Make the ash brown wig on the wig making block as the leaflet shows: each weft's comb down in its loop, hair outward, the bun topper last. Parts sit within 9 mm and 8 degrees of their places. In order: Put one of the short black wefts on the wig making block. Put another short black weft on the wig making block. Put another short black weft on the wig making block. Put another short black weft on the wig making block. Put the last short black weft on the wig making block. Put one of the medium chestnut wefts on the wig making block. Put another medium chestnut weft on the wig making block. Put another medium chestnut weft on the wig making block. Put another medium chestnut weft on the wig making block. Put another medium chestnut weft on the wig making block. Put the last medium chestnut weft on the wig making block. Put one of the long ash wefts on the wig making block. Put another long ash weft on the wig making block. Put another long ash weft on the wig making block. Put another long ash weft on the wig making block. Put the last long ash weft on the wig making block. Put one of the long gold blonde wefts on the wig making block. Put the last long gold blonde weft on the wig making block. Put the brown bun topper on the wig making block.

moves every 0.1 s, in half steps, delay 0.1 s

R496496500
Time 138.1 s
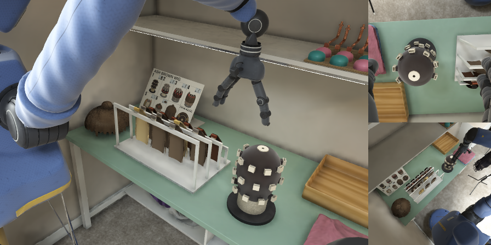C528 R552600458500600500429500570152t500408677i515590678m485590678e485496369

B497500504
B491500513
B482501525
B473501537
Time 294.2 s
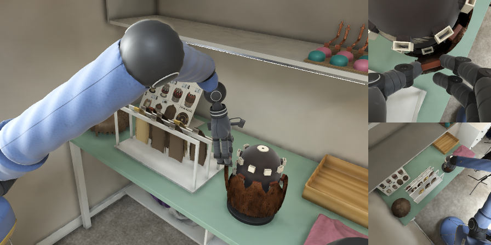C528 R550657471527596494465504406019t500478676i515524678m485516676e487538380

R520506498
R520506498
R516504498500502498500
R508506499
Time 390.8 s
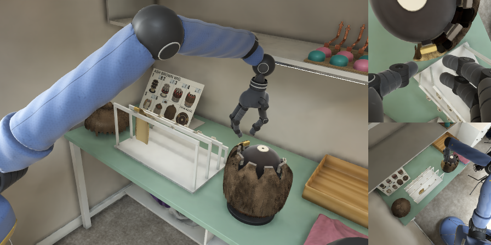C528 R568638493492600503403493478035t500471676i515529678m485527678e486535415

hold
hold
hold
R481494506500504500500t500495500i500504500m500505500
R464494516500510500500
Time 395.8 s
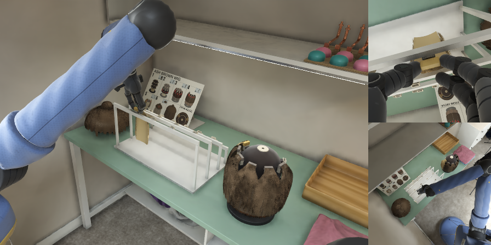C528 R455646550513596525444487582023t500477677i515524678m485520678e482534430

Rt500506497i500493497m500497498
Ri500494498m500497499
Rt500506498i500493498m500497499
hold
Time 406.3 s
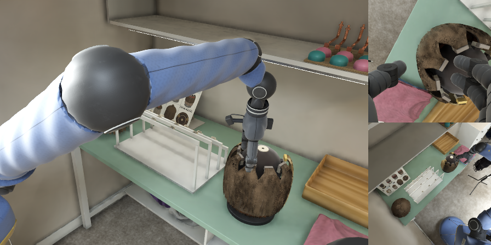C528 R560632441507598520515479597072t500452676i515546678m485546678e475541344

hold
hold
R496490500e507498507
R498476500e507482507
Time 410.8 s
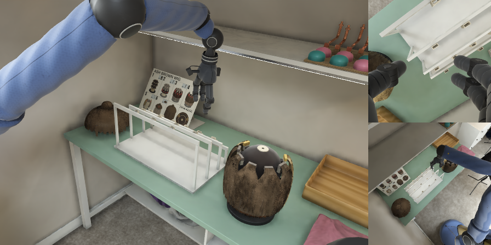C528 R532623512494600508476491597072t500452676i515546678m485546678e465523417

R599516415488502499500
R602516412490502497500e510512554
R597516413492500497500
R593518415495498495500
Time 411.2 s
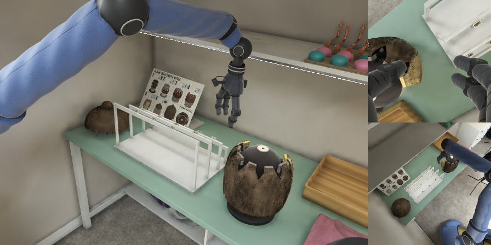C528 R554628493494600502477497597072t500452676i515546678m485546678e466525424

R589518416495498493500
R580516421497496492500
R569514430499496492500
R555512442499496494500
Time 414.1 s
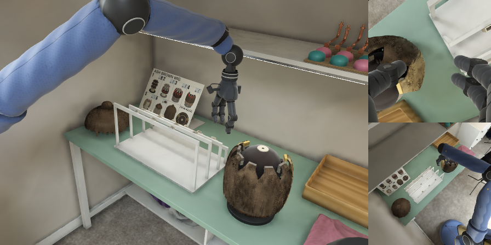C528 R541635503498600494473506596072t500452676i515546678m485546678e466524428

R394510590498500502500
R395510586
R397512586
R395512586500500502500e506514551
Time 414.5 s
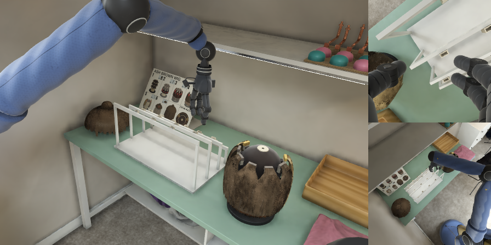C528 R519638523498600492473507596072t500452676i515546678m485546678e466525434

R397510584e503514559
R395510584e505520559
R393512584
R395512582
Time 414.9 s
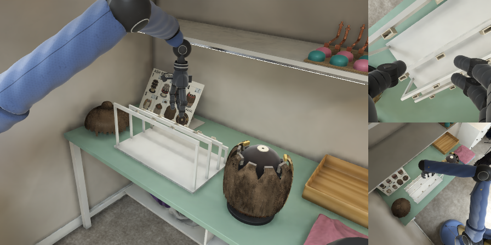C528 R496641542499600491473508596072t500452676i515546678m485546678e465527445

R393514582
R393512580502498500500
R391514579e491518575
R391514579502500500500e484516579
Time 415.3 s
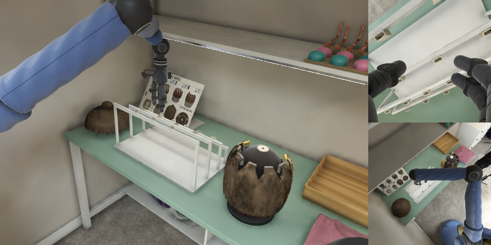C528 R473645560499600491472508596072t500452676i515546678m485546678e464530460

R391514579e482520578
R394514578504500500500e480522578
R394516578506500501500e474516577
R394516578
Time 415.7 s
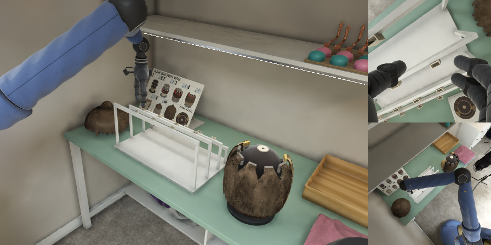C528 R450649578500600492473508596072t500452676i515546678m485546678e458532477

R391518579506500501500
R393520580506500501500
R400522578506500501500
R401524581508500501500
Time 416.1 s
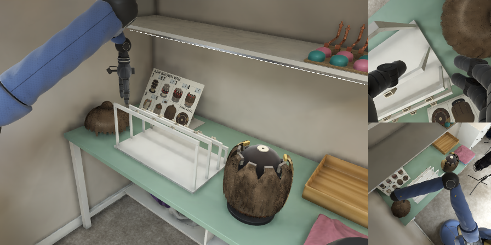C528 R427654596501600494473506596072t500452676i515546678m485546678e447533496

R406528579508500501500
R417528572
R428526562506500501500
R441522551508500501500
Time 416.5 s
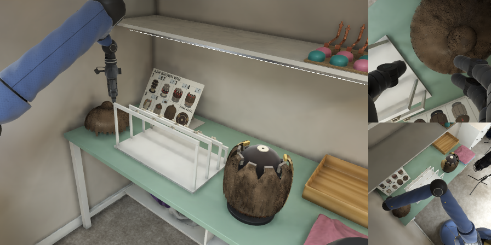C528 R408661612501600497473504596072t500452676i515546678m485546678e434536512

R453518541
R468512530
R475508521e479510524
R487502508
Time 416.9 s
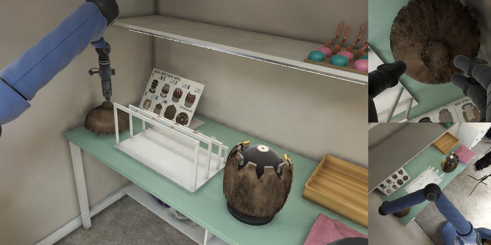C528 R400665619501600499473501596072t500452676i515546678m485546678e428538518

hold
hold
R500496498502500500500
hold
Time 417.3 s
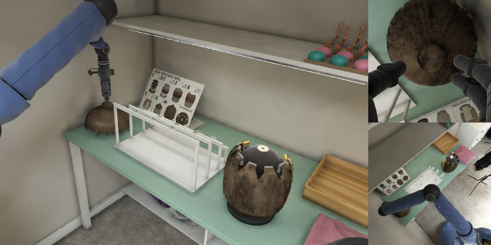C528 R400665620500600500473501596072t500452676i515546678m485546678e428538519

R498500498
R498512498
R498528498
R498538500502500500500
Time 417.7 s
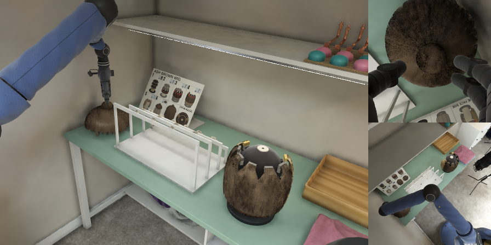C528 R399669620501600500473501596072t500452676i515546678m485546678e428539520

R496538500
R496534498
R498526498
R499516496
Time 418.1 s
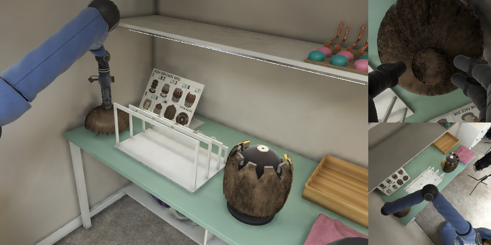C528 R399677621500600500473500596072t500452676i515546678m485546678e429544522

R499510496
R498504498
hold
hold
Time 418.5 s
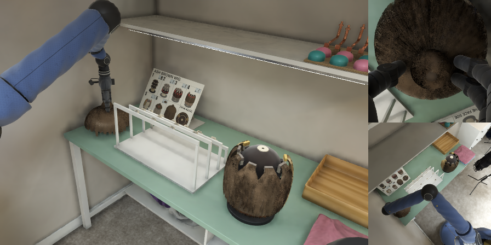C528 R399679620500600500473500596072t500452676i515546678m485546678e430545522

Rt500504500i500496500m500496500
Rt500512500i500488500m500488500
Ri500488500
Rt500507500i500494500m500494500
Rt500503500i500497500m500497500
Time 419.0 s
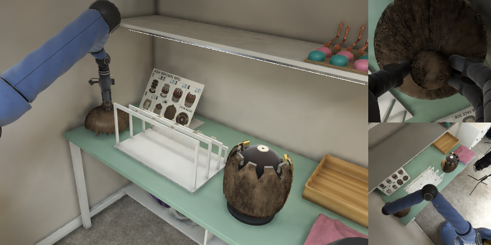C528 R399679620500600500473500596051t500463676i515536678m485536678e430545522

Rt500507499i500494499m500494499
Rt500512497i500491498m500491498
Ri500491498
Rt500511498i500489498m500492499
Rt500511498
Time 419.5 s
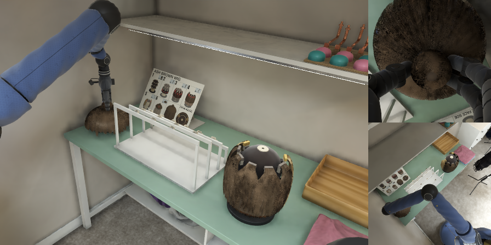C528 R399679620500600500473500596046t500466676i515535678m485533677e430545522

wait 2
Rt500510498i500491498m500494499
Rt500509498
R499496496t500508498i500492498m500495499
R499496494
hold
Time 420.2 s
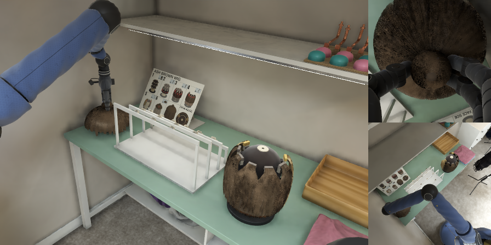C528 R399679620500600500473500596046t500465676i515535678m485533678e430545522

R499496496
hold
hold
R498486498
R498474498
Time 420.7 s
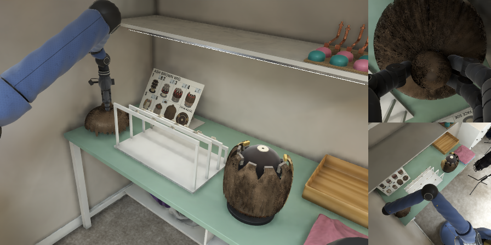C528 R399678620500600501473500596046t500465676i515535678m485533678e430544522

R498458498
R500446496
R508428497
R519416496
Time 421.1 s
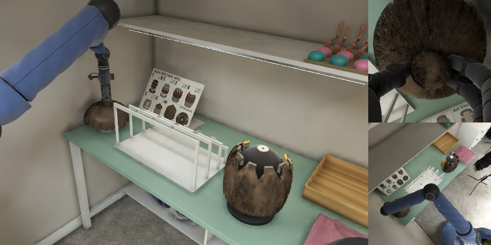C528 R400667620500600501473499596046t500465676i515535678m485533678e430539518

R529404495
R539392497498498500500
R549382492
R558382485
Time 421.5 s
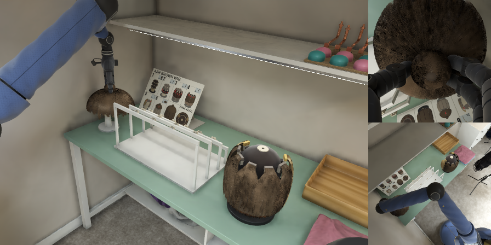C528 R409645619500600500472499596046t500465676i515535678m485533678e430530511

R572394473e494458463
R586410460
R595428445498500500500
R601446436
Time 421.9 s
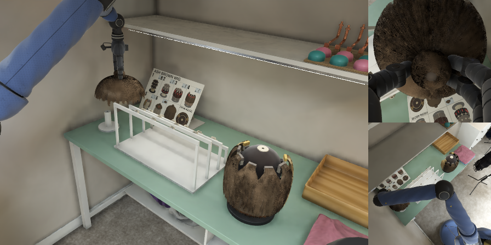C528 R426626611499600501472499596046t500465676i515535678m485533678e433521498

R605460430498500500500
R608470423498500500500
R607478418498500500500
R607482416498500500500e535494444
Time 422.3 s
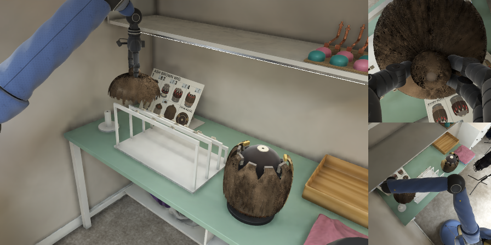C528 R450619596498600501472499596046t500465676i515535678m485533678e444520482

R605486416498500500500e513478447
R603486414498500500500e508480449
R604488412496500500500e518494454
R604492412e523502457
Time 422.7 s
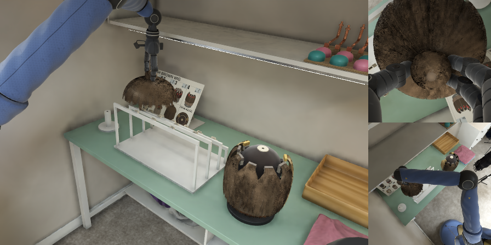C528 R472617578497600500472499596046t500465676i515535678m485533678e449516468

R603492414498500500500e521502460
R601492414498500500500e517502464
R602490412
R600490412
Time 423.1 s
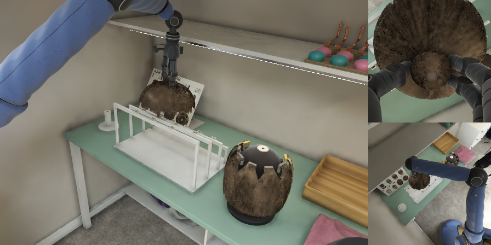C528 R495616559496600499472499596046t500465676i515535678m485533678e454516455

R600490410496502500500
R600492412
R600492410
R600492408
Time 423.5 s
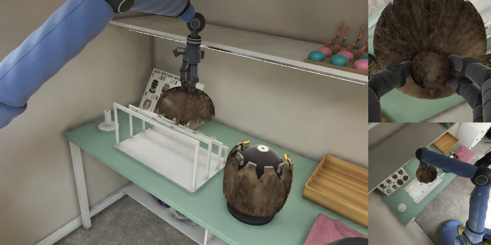C528 R517615540495600498473500596046t500465676i515535678m485533678e456516448

R596490407e507506495
R594490405e506508501
R592488405e510512501
R593486403499502496500e512514501
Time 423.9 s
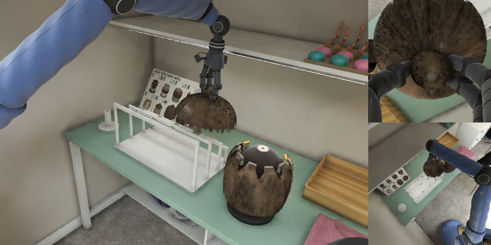C528 R538613520495600499473500596046t500465676i515535678m485533678e457516443

R589486400e514516502
R585488400e514520504
R583490397500500496500
R583492397
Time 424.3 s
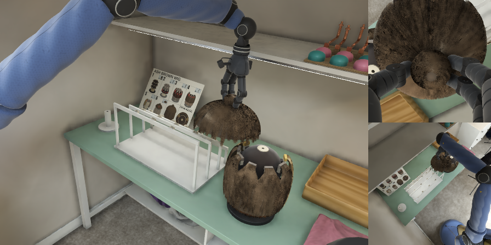C528 R558611499496600499473500596046t500465676i515535678m485533678e460518440

R579494399501500494500
R574498404
R563500413
R555504426499498496500
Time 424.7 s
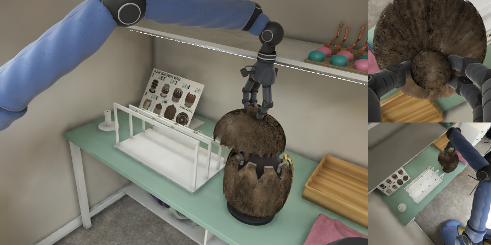C528 R574611478498600501473499596046t500465676i515535678m485533678e464523438

R541512445
R527522463
R510538481
R501550494
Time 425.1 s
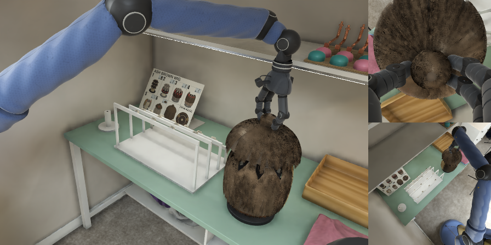C528 R581617469499600500473499596046t500465676i515535678m485533678e468528435

R496546500500500498500
R496532501
R496514500
hold
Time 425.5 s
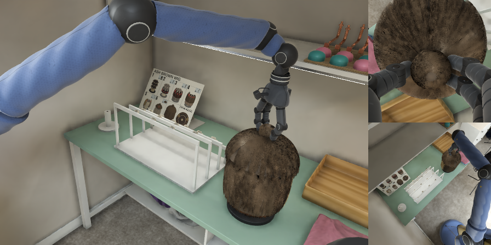C528 R582625469500600500473500596046t500465676i515535678m485533678e470530430

hold
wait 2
R498498502
R496498503
R496498501
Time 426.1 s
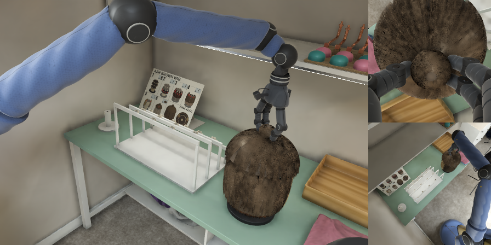C528 R581625469500600500473500596046t500465676i515535678m485533678e470530430

hold
hold
R496504501
R496510501
R496510501
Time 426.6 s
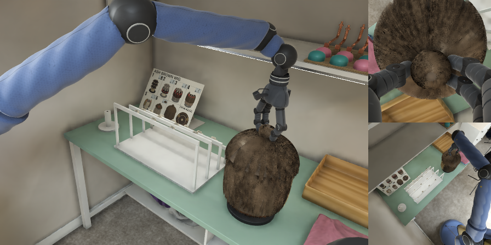C528 R581626469500600500473500596046t500465676i515535678m485533678e470531430

R496506500
R496504500
R496504498
R496504500
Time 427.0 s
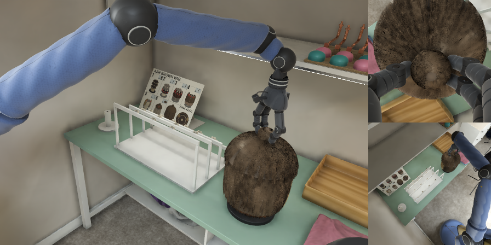C528 R581628470500600500472500596046t500465676i515535678m485533678e471531429

R498502500
R498502500
R496502500
R496500500
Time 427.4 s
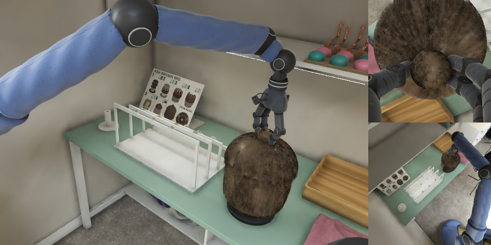C528 R581630469500600500473500596046t500465676i515535678m485533678e471532428

hold
hold
R496504500
R496512500
R498514500
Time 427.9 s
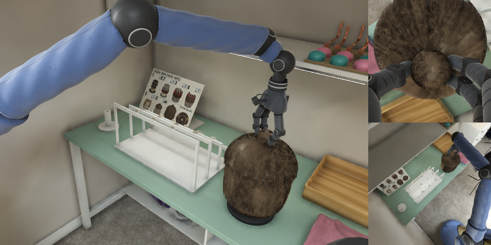C528 R581631469500600500473500596046t500465676i515535678m485533678e472533427

R498510500
R496508500
R496508500
R496506500
